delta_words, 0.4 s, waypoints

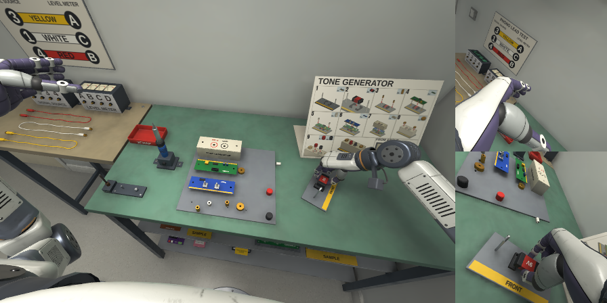R 328 558 348, 0 100 0, -80 0 59, 11, tips 15 28 124, 15 63 125, 7 45 62, -10 43 56, -22 42 51. L -335 199 373, 67 33 67, 69 6 -72, 96, tips 15 12 123, 21 -106 124, 4 -106 125, -13 -107 122, -28 -104 102. Base. Camera 1446, 0 76 65, 100 0 0

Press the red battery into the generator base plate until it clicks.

R left 1 tipnear 6 tipright 3 close 11t502519494i503481494m500500500r500500500l501499500 L right 0 B500500500
